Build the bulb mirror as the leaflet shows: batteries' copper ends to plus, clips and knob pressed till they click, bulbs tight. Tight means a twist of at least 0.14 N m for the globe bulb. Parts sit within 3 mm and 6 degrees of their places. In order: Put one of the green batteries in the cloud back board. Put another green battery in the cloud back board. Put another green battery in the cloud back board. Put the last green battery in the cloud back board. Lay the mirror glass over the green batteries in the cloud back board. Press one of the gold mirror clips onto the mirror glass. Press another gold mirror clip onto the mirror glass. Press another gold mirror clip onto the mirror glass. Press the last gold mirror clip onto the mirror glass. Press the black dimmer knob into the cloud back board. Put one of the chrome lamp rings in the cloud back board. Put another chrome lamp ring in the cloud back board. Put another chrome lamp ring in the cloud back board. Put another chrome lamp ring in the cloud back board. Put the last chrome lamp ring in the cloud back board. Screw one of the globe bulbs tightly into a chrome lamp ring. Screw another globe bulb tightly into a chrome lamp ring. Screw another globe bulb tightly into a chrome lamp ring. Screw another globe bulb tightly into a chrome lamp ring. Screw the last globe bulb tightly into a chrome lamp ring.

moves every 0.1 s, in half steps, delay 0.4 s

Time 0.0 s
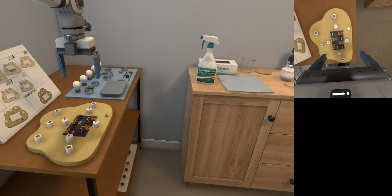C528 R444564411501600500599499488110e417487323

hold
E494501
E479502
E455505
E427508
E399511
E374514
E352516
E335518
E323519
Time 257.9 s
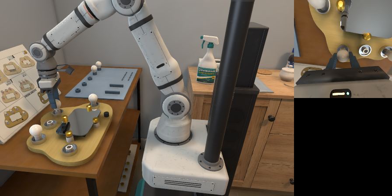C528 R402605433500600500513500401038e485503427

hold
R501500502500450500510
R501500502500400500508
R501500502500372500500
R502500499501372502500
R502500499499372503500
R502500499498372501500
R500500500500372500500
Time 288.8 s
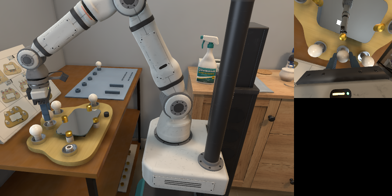C528 R404606411500600500532500405038e486503420

R500500500498372501500
R500500500498372501500
R500500500498372501500
R500500500501372502500
R500500500501372502500
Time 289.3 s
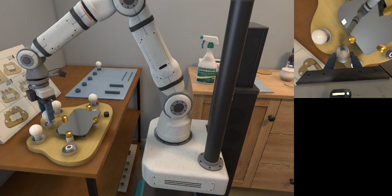C528 R404606411500600500583500445046e486503420

R500500500500372500500
R500500500500372500500
R500500500500372500500
R500498500498372501500
R500500500498372501500
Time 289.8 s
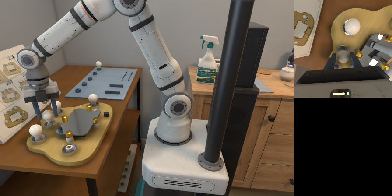C528 R404606411500600500586500551046e486503420

R500500500499372503500
R500498500501372502500
R500498500501372502500
R500500500500372500500
R500500500500372500500
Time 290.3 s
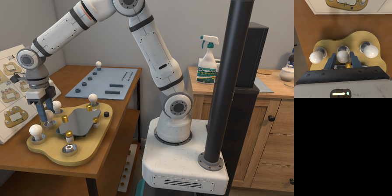C528 R404606411500600500492500600046e486503420

R500500500501372502500
R500500500499372503500
R503500501499372503500
R501500502500372500500
R500500500500372500500
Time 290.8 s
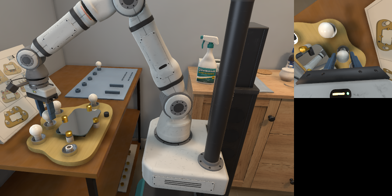C528 R404606411500600500407500536046e486503420

R499500498500390500485
R500500500501472502500
R500498500500564500500
R500498500500616500500
R500498500500628500500
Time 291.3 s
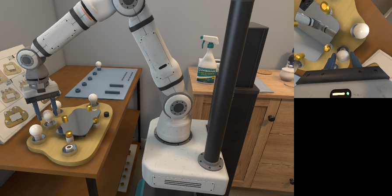C528 R404606411501600500427500432046e486503420

R500498500500628500492
R500498500499628498500
R500498500501628497500
R500498500501628497500
R500498500499628498500
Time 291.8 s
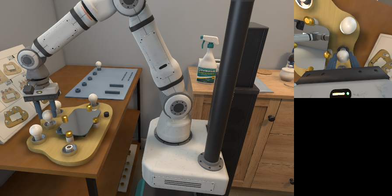C528 R404606411500600500401500489038e486503420

R500498500499628498500
R500498500499628498500
R500498500499628498500
R500500500499628498500
R498500501499630498500
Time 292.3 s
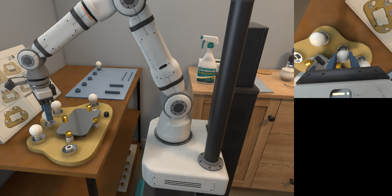C528 R404606411499600500447499585038e486503420

R498498501499630498500
R498498501500628500500
R498500501500628500500
R498500501500628500500
R500500500500628500500
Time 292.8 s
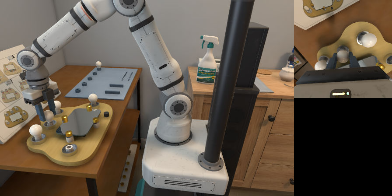C528 R404606411500600500554499584038e486503419

R500498500502628499500
R500498500501628497500
R500498500499628498500
R500500500499628498500
R500498500499620498500
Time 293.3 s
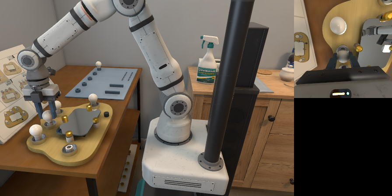C528 R404606411500600500599500489038e486503420

R500498500499578498500
R500498500499532498500
hold
hold
R500498500498450501510
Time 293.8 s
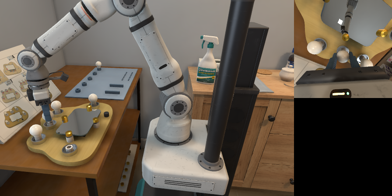C528 R404606411500600501538501407038e486503419

R500498500498400501508
R500498500498374501500
R500500500500374500500
R500500500500372500500
R500500500500372500500
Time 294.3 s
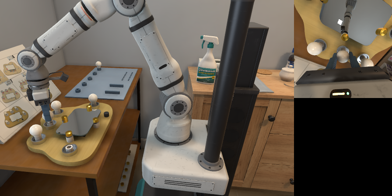C528 R404606411500600500552501414038e486503419

R500500500500372500500
R500500500500372500500
R502500499498372501500
R500500500498372501500
R501500502500372500500
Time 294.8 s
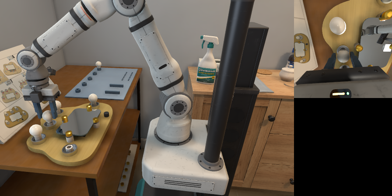C528 R404606411500600500600500508046e486503419

R500500500501372502500
R500500500501372502500
R500498500500372500500
R500500500500372500500
R500500500498372501500
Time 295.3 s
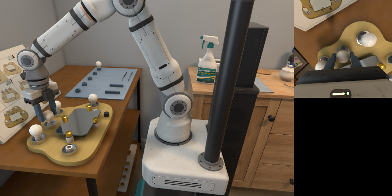C528 R404606412500600500536500593046e486503420

R502498499498372501500
R500498500501372502500
R500500500501372502500
R500500500501372502500
R500500500500372500500
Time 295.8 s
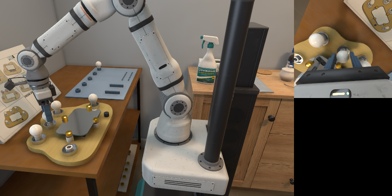C528 R404606411500600500431500573046e486503420

R500500500500372500500
R500500500498372501500
R500500500499388503484
R500498500501472502500
R502500499500564500500
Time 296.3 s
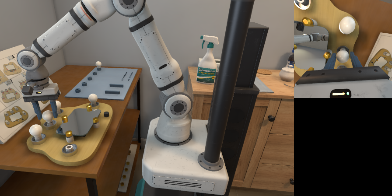C528 R404606411500600500405500470046e486503420

R500500500499616498500
R500500500499628498500
R500500500500630500500
R499500498501630497500
R499500498499628498500
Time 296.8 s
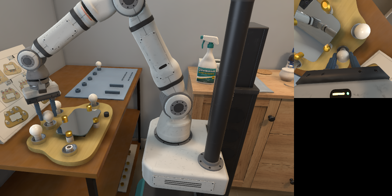C528 R404606412500600500415500447038e486503420

R499500498499628498500
R499500498499628498500
R499500498499628498500
R497500499499628498500
R497500499499628498500
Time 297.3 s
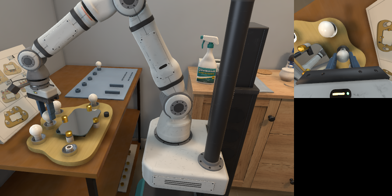C528 R404606412499600500416499553038e486503420

R498500501499628498500
R498500501497628499500
R498500501500628500500
R498500501500628500500
R498500501500628500500
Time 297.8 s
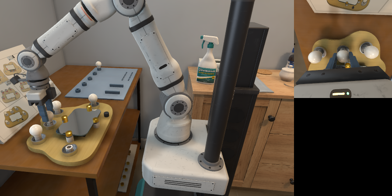C528 R404607411500600501511499599038e486503419

R498500501500630500500
R498500501500630500500
R498500501500628500500
R499500503499628498500
R501500502499628498500
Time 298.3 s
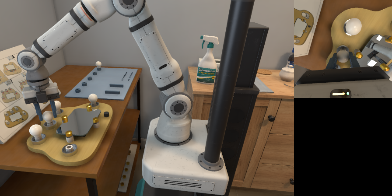C528 R404607411500600500594500533038e486503419

R501500502499628498500
R500500500499620498500
R500500500499578498500
R500500500499532498500
hold
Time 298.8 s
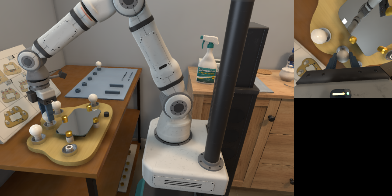C528 R404607411499600500571501429038e486503420

hold
R500500500499452498510
R500500500499404498508
R500500500498378501500
R500500500498376501500
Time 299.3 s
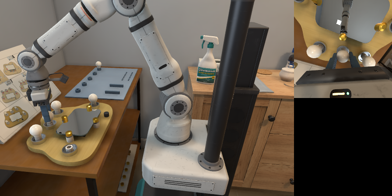C528 R404607411500600500532501405038e486503419

R503500501498376501500
R500500500500376500500
R500500500500376500500
R500498500500376500500
R500500500500376500500
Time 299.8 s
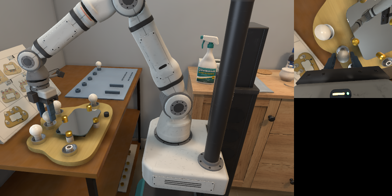C528 R404607411500600500592500462046e486503420

R500500500500376500500
R500500500498376501500
R500498500498376501500
R501498502499376503500
R502500499501374502500
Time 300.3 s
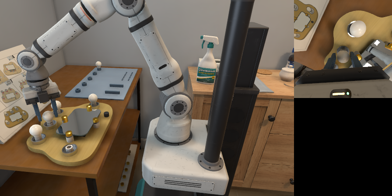C528 R404607411500600500577500564046e485503419

R502500499501376502500
R500500500500376500500
R500500500500376500500
R500500500500376500500
R500500500501376502500
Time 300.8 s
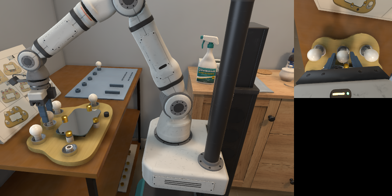C528 R404607411500600500479500598046e486503420

R500500500499392503484
R500500500500474500500
R500498500500564500500
R500500500500616500500
R500500500500628500500
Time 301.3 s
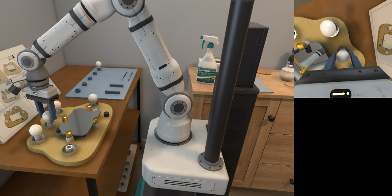C528 R404607411500600500404500527046e486503419

R498500501499630498500
R500500500499628498500
R500500500500628500492
R500500500499628498500
R500500500499628498500
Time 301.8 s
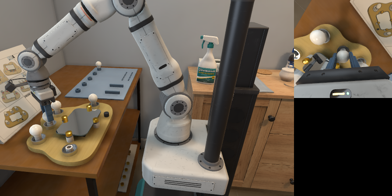C528 R404607411500600500440500580038e486503420

R500500500499624498500
R500500500500600500500
R500500500500576500500
R500500500499560498500
R500500500499556498500
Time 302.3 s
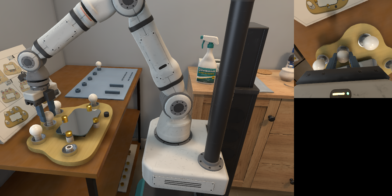C528 R404607411500600500545500589038e486503420

R500500500499556498500
R500500500502556499500
R500500500502556499500
R500500500501554497500
R500500500499554498500
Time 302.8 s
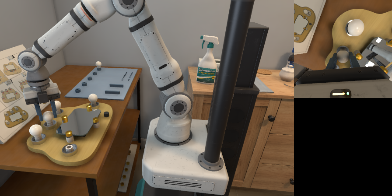C528 R404607411500600500589500545038e486503420

R500500500499556498500
R500500500499556498500
R500500500499556498500
R500500500499556498500
R500500500500498500500
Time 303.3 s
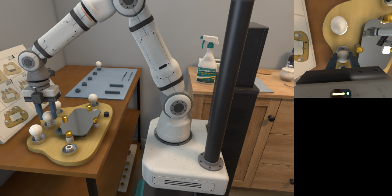C528 R404607411499600500600501498038e486503420

hold
hold
hold
hold
R500500500500498500513
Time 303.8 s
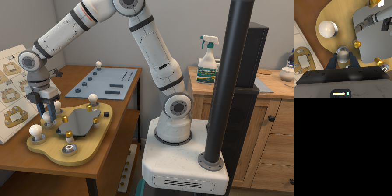C528 R404607411499600500596501473038e486503420

hold
R500498500
hold
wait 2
R500478500
R500456504500498500500
